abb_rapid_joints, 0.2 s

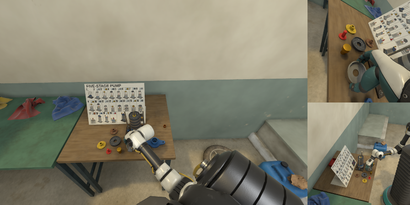R joints 5 8 92 18 -62 -17, 474 -249 18, 0 0 -100, 97 26 0, 66, tips 15 7 124, 24 87 125, 6 88 125, -10 40 63, -21 39 57. Torso joints 444. Base. Head -42 41. Camera 54 -60 756, 57 -50 -65, -67 -75 0
MoveAbsJ [5.3,7.6,92.5,17.5,-61.8,-16.5], vmax, fine, tool0;
g_MoveTo 65.5;
Set_thumb [15.0,6.6,124.3];
Set_index [24.2,86.6,125.2];
Set_middle [6.2,87.7,125.2];
Set_ring [-9.6,39.9,63.0];
Set_little [-20.9,39.3,56.6];
Set_torso [444.2];
Set_base [0.0,0.0,0.0];
Set_head [-41.7,40.6];

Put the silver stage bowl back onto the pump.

MoveAbsJ [5.2,8.0,95.6,17.4,-64.6,-15.5], vmax, fine, tool0;
g_MoveTo 50.7;
Set_thumb [16.1,21.6,123.3];
Set_index [23.2,77.6,125.2];
Set_middle [6.2,80.7,124.4];
Set_ring [-9.6,39.9,60.7];
Set_little [-20.0,39.3,55.1];
Set_base [0.0,-0.2,0.0];
